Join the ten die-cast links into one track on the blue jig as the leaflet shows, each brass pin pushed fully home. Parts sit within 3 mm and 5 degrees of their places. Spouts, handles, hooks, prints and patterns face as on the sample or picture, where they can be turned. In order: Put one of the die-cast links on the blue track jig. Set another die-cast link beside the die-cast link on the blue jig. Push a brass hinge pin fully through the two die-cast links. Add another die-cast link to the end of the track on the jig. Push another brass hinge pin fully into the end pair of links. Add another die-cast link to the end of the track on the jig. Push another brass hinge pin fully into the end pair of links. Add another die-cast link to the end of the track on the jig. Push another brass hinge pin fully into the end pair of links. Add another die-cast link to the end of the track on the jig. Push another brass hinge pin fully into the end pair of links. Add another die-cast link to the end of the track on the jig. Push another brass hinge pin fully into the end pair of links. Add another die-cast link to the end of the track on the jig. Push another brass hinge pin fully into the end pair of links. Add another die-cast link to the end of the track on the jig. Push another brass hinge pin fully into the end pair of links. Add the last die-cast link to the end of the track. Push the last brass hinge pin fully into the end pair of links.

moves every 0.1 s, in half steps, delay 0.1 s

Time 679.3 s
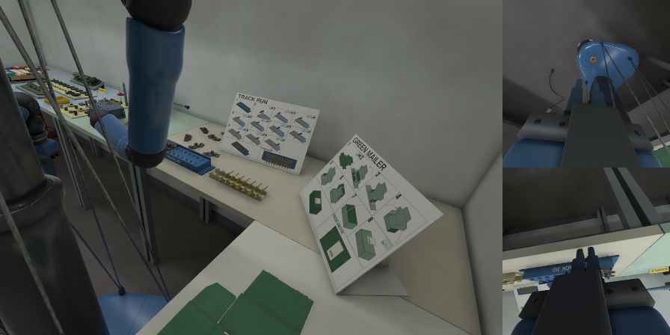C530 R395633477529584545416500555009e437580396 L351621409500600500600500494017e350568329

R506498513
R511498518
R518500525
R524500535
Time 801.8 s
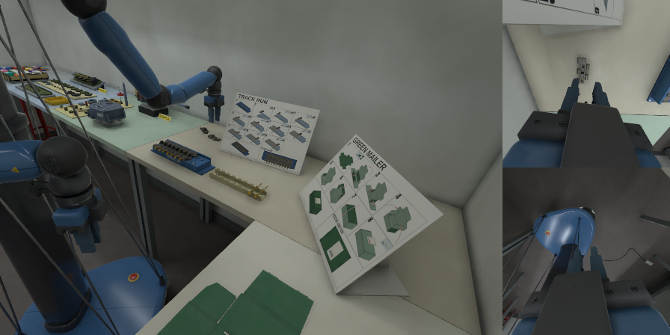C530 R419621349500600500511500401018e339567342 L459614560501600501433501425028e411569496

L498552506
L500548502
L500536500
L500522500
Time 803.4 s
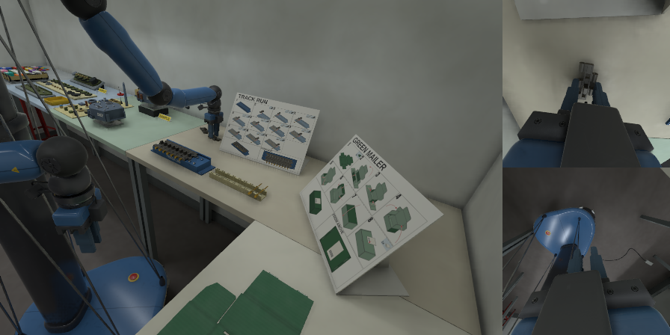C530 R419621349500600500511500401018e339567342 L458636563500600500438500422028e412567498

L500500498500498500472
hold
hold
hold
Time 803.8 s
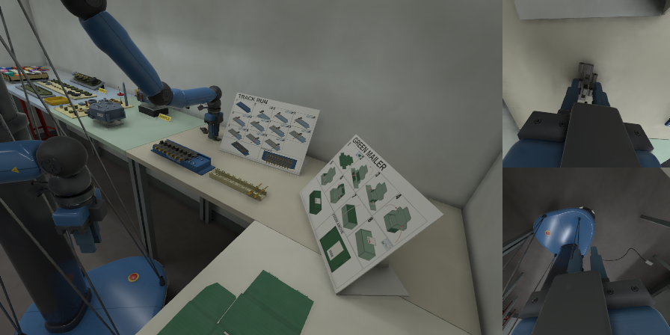C530 R419621349500600500511500401018e339567342 L458636562500600500439500421028e412567498

hold
hold
hold
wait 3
L498480500
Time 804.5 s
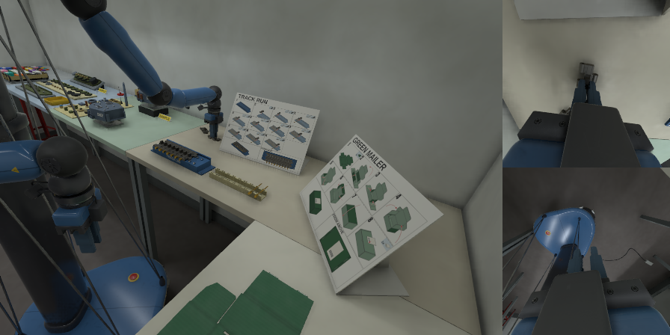C530 R419621349500600500511500401018e339567342 L458636562500600500439500421007e412567498

L498460500
L500440502
L500428500
L500436500
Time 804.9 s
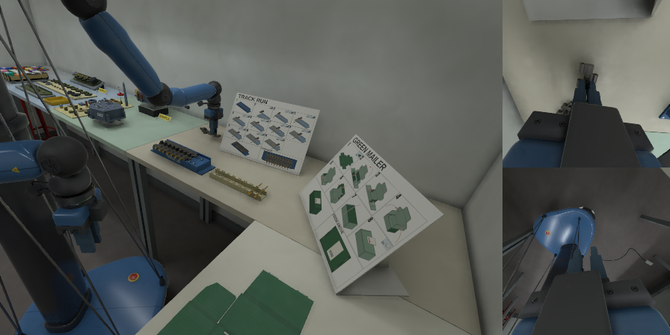C530 R419621349500600500511500401018e339567342 L458629562500600500439500421007e411568497

L500458500
L500480500
hold
hold
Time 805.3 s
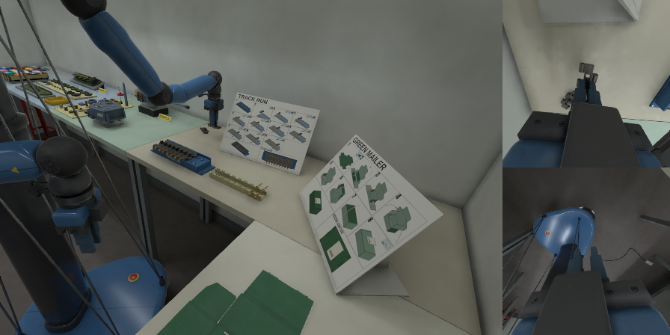C530 R419621349500600500511500401018e339567342 L458619562500600500439500421007e412568497

L500498500 B499500500
B490498500
B477496501
B468495501
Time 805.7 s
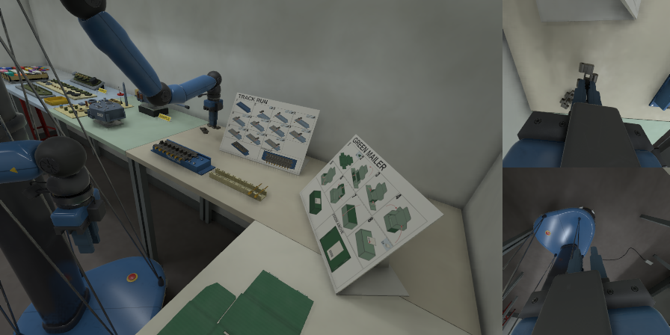C530 R417621348499600500511500401018e338567342 L456620562499600500439499421007e410568497

B471495501
B484497501
hold
hold
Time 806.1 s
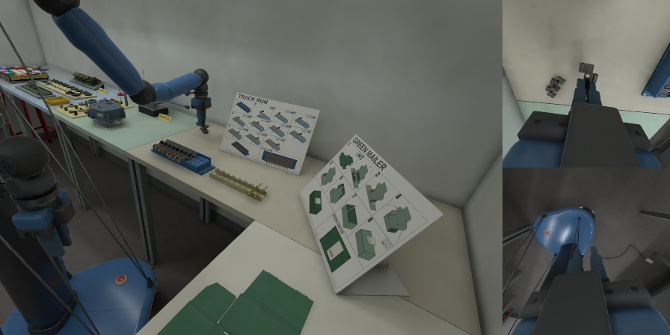C530 R404620345501600500512500401018e327567338 L442617559501600500439501421007e399568494

hold
hold
hold
hold
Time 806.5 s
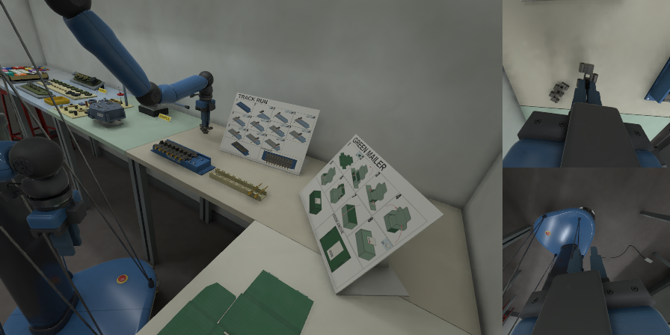C530 R409621346499600500511500401018e328567339 L447620560499600500439499421007e400568494

hold
hold
hold
L504502486500490500500
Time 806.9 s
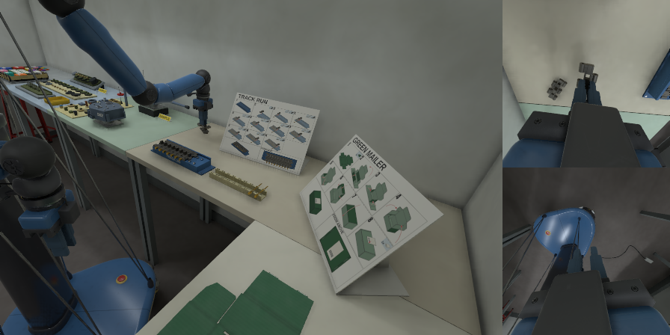C530 R406621345500600500512500401018e327567339 L445619559500600500439500421007e399568494

L502498464500478500500
L501496434500462500500
L503498410500448500500
L507500400500440500500
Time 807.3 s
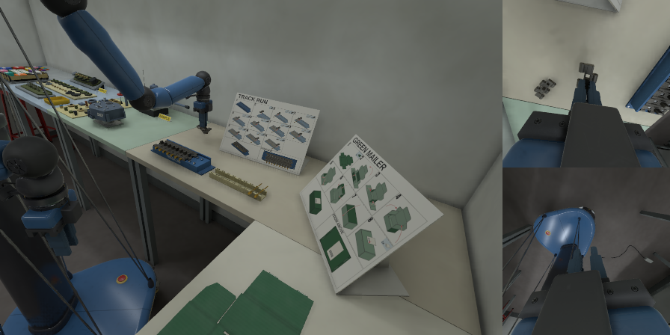C530 R407621346500600500511500401018e327567339 L446619549500600500458500409007e398572488

L511500396498436500500
L509502396498436500500
L509502396498436500500
L507500396498436500500
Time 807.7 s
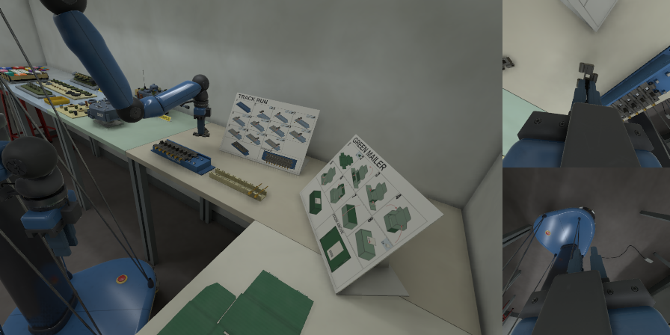C530 R407621345500600500512500401018e327567338 L448619526500600500505500400007e392579474

L507500396498436500500
L509500396500434500500
L509500396500436500500
L509500396498438500500
